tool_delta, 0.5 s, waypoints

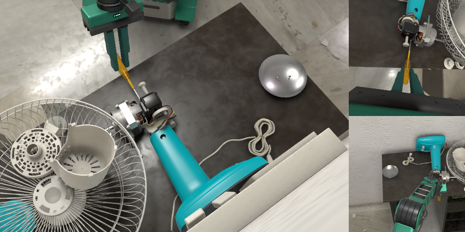R -139 865 460, 0 93 -37, -86 -19 -47, 17. Camera 901, 0 94 35, 100 0 0

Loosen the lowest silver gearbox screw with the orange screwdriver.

R502495503418502470491
